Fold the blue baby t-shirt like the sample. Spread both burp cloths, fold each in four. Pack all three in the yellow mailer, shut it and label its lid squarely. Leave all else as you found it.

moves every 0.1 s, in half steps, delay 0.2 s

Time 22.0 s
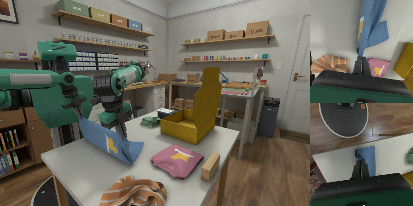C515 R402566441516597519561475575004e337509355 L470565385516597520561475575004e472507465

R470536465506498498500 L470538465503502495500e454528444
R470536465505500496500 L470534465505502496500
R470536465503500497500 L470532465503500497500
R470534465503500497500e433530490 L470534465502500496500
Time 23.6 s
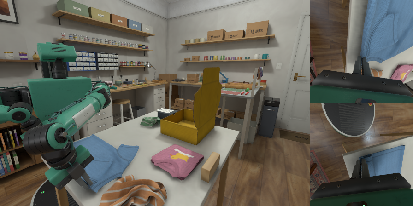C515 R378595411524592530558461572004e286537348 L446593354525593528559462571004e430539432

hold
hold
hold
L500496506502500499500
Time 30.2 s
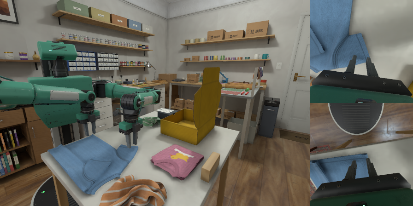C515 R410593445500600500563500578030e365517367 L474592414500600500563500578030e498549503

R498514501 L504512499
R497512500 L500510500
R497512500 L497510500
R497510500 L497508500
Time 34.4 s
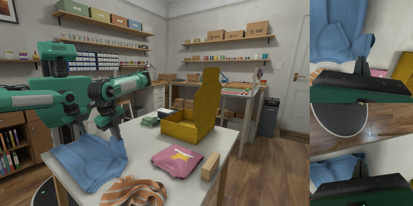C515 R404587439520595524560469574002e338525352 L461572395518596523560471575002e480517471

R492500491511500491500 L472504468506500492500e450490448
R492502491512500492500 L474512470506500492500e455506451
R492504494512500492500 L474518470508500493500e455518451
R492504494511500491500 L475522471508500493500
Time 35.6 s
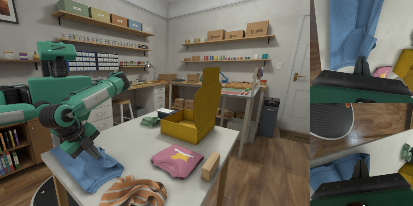C515 R399590433537581545551441563002e311540346 L446582376531587538555451568002e453520445

R497508500508500493500 L491528489502500499500
R497506500508500493500 L492522494503500497500
R498504501508500493500 L493514495
L496508498
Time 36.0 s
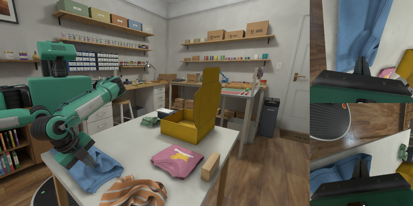C515 R399592432540576550548435559002e306545346 L443588373532586540554449567002e448525441

R500500503
hold
hold
hold
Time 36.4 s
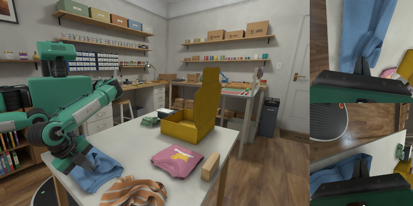C515 R398592432543573553546432557002e303547346 L442591372533585541554448567002e446527439

hold
hold
L501498504
hold
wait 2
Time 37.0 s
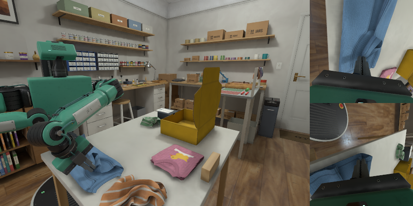C515 R398593432543573553546432557002e303547346 L443591372533585540554448567002e446527440

R497500500 L501498504
R495502497 L501500504e492498494
R492504494 L502502506
R491504492 L502502506
R491504492 L502502506500500500500
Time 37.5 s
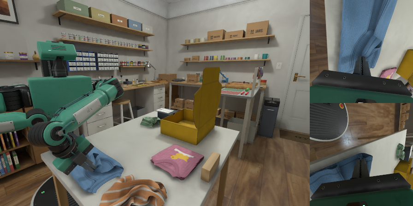C515 R398593431543573553546432557002e302547346 L443591373533585541553448567002e446527440

R491504492 L502502506
R492502494
R493502495 L501500504
hold
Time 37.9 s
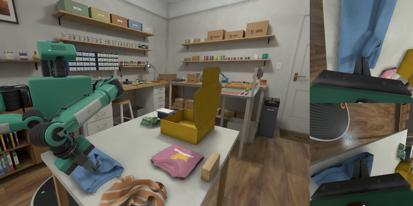C515 R396594429543573553546432557002e298548346 L443592373533585541553448566002e447526440

hold
hold
R501498502500500500510 L500498503500500500510
R500498503500500500508 L500498503500500500508
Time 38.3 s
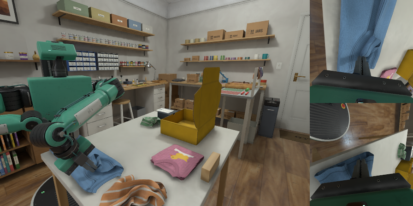C515 R395594428543573553546432557002e296548346 L444592373533585541554448566002e447526440

R500498503
R500498503500500500497
R501498502500500500495
R500500503500500500505
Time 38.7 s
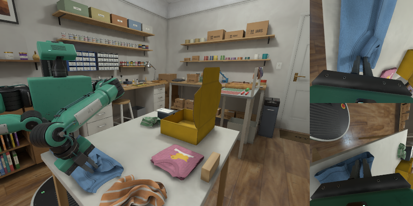C515 R395594428543573553546432557010e296548347 L443592373533585541554448566010e447527440

hold
R500498503
hold
hold
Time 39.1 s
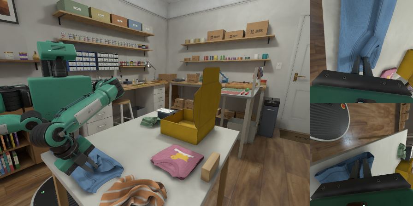C515 R395594428543573553546432557010e296548347 L443592373533585541554448566010e447527440

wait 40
R500500503500500500510 L501498504500500500510
hold
L500498503
hold
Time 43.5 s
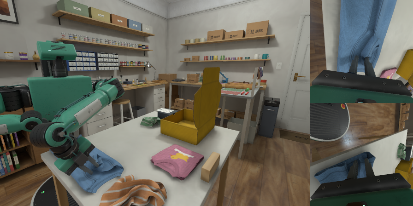C515 R395594428543573553546432557020e296548347 L444592373533585541554448566020e447527440

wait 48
R500496503497500500503 L498496501496500501503
R497490500494500502500 L497490500493500504500
R493482495492500507500 L495482497491500508500
R491474489492500507500 L491474492489500509500
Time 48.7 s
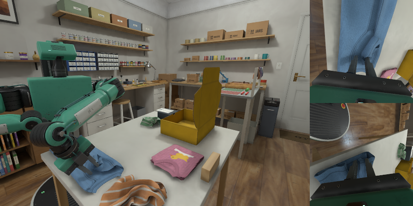C515 R395594428543574552546432557023e296548347 L443592373532586539554449567023e447526440

R488468486492500507504 L491468489489500509505
R485464486492500507500e494464500 L490464488489500509500
R485466486491500508503 L489464491488500508500
R486468483491500508500 L492468494488500508500
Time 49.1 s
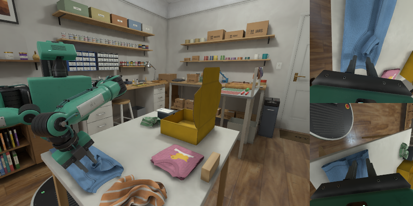C515 R393589425539578548549438561027e296543346 L442586371527591533557458570028e450523442

R487472482494506508500 L499472498489506509504
R493476480498514510500 L503478503491518511500
R499478474501520513500 L508482509492528512500
R505478466500524516500 L516482512491530514500e538486528
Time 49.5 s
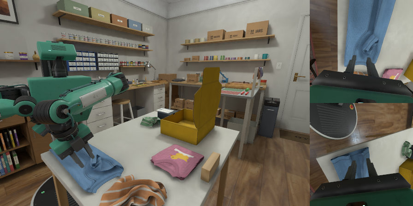C515 R390583422536583544553444563030e294537347 L440581369522594526560466572032e453520445

R511478461500524516503 L523482514491530514500
R517478456502524514500 L526480517492530512500
R522478449502524514500 L528482520492530512503
R525480444502524514500 L531484521491530511500
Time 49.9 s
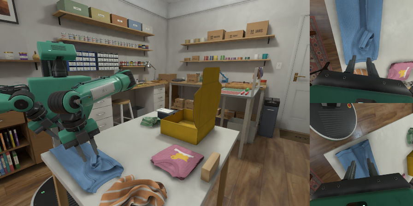C515 R391578413533586538570450551033e293533347 L444577371517597514579478557032e461517451

R530480443500524516503e521480500 L532484522491530511500
R535482443500524516500e526476499 L532486522492530512500
R538482440499526514500 L534486521491530514503
R538484443501524513500 L533488519491530514500
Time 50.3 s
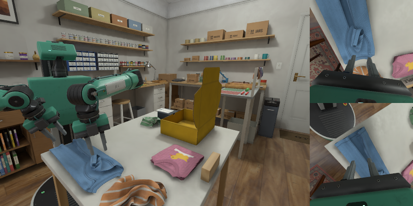C515 R396575402530589534582457539036e295529347 L450574375512599506590486542035e471516460

R539486445502524514500 L529490518492530512500
R540488449502524514500 L526492515492530512500e526510530
R540490452499526514504 L523494512492530512500
R540494460499524514500 L518494508491530511500
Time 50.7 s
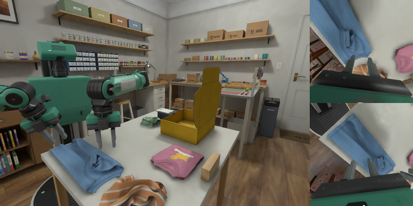C515 R405572388526592530592468520036e301526347 L457571378502600497598498518038e479518469

R541498465501524513500 L510498505492530509503
R541500467501526510500e546486505 L508504501493530504500
R541504467499526508500 L506510498493530501500
R542508469501524507500 L504518499494530500500
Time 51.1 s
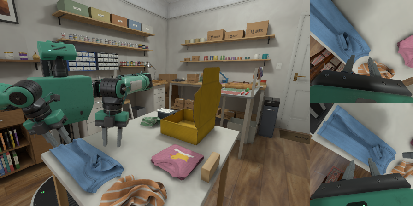C515 R414571379521594527597477503040e310523347 L461571379494599492600506496041e484521475

R546512468501524507500 L506526500494530500500
R548516466499526508500 L506530500493530498500
R546520468499526508500 L504532499492530499500
R545522469501524507500 L503530497493530501500e503518500
